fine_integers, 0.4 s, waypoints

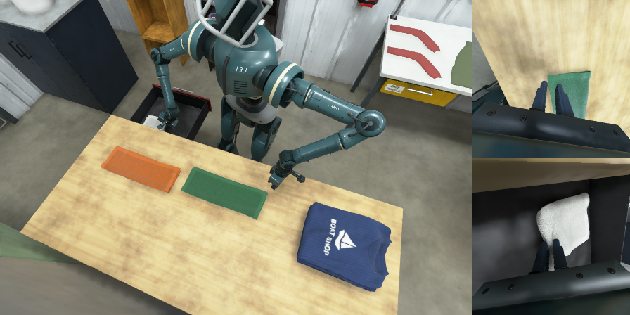R 307 -439 710, 19 -50 -84, 30 -79 54, 10. L 257 378 922, 17 0 -98, 98 0 17, 17. Base. Camera 652 517 1936, -34 -32 -88, -65 76 -3
30713,-43880,70971,25384,4620,1392,985,25747,37765,92150,21328,21249,1809,1703,0,0,0

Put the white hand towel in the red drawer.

30062,-42130,68812,24577,4477,1489,710,25744,37738,92089,21333,21244,1807,1703,-34,-79,2
